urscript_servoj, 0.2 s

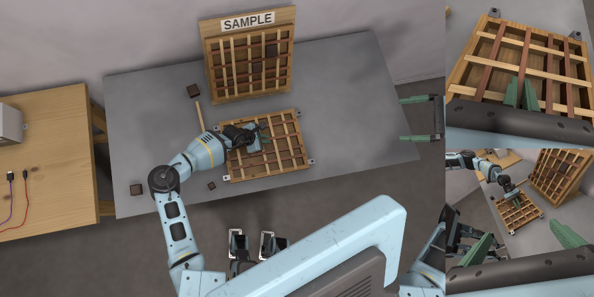R joints 78 46 -30 68 -69 102 -57, 531 -314 350, 5 82 -58, 100 -9 -3, 110. L joints 79 31 -95 80 -75 32 -44, 529 47 26, 18 -68 -71, -97 -26 0, 11. Torso joints 509. Base. Camera 231 212 1113, 22 2 -98, 7 -100 0
servoj([1.3577, 0.7972, -0.5306, 1.1931, -1.2073, 1.7748, -1.0007]) # right
rq_move(0) # right
servoj([1.3710, 0.5433, -1.6643, 1.3910, -1.3008, 0.5629, -0.7630]) # left
rq_move(230) # left
set_torso([0.509])
set_base([0.000, 0.000, 0.0000])

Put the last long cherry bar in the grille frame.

rq_move(193) # left
set_base([0.000, 0.000, -0.0001])
